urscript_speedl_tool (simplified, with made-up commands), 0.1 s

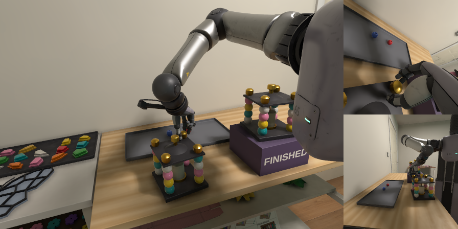R 12 287 569, 0 100 0, 48 0 88, 33, tips 12 16 104, 20 62 105, 5 62 105, -8 34 55. Base. Camera 1239, -3 36 93, 100 9 0

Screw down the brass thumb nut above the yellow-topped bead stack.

speedl(in_tool([0.000, -0.006, 0.001, -0.02, 0.02, -1.49]), a=5)
rq_move(175)
set_thumb([0.011, 0.049, -0.010])
set_index([0.000, 0.000, 0.000])
set_middle([0.000, -0.010, -0.009])
set_ring([0.000, 0.000, 0.000])
set_base([0.000, 0.000, 0.00])
